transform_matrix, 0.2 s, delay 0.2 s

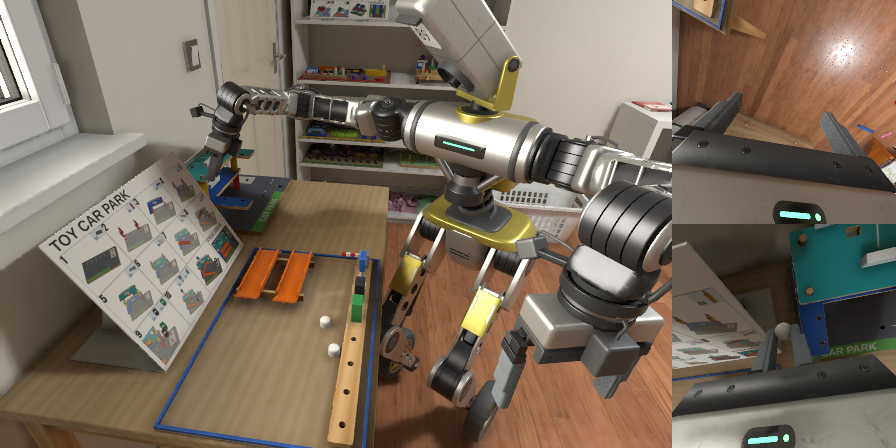R 413 -511 193, 23 -30 -93, -81 -59 -1, 20. L 531 348 240, 0 0 -100, -75 66 0, 110. Base. Camera 901 355 613, -64 -57 -51, -67 74 2
right matrix: 0.543 -0.808 0.227 0.413 -0.750 -0.589 -0.300 -0.511 0.376 -0.008 -0.926 0.193; gripper: 0.020
left matrix: -0.657 -0.754 0.002 0.531 -0.754 0.657 -0.005 0.348 0.003 -0.004 -1.000 0.240; gripper: 0.110
base: 0.000 0.000 0.000

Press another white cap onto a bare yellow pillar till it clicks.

right matrix: 0.437 -0.882 0.178 0.423 -0.818 -0.472 -0.329 -0.591 0.374 -0.002 -0.927 0.203; gripper: 0.000
left matrix: -0.657 -0.754 0.002 0.531 -0.754 0.657 -0.004 0.347 0.002 -0.004 -1.000 0.241
